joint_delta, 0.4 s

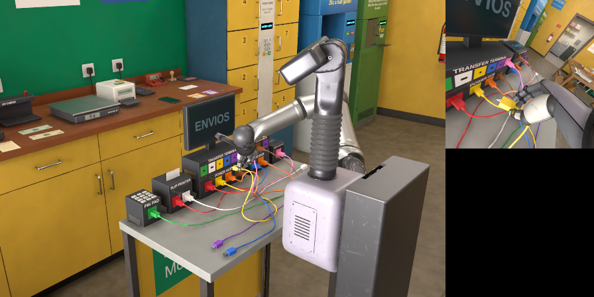R joints 140 44 37 116 76 84 -30, 504 -241 997, 35 3 -94, 13 -99 2, 10, tips 12 28 105, 20 53 106, 6 50 105, -9 36 47. Torso joints 742. Base. Camera -418 845 1617, 63 -68 -36, -74 -68 -1

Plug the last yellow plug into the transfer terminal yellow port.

R379395516261569516527490t502519493i499489496m499492496r500500500 B500500500
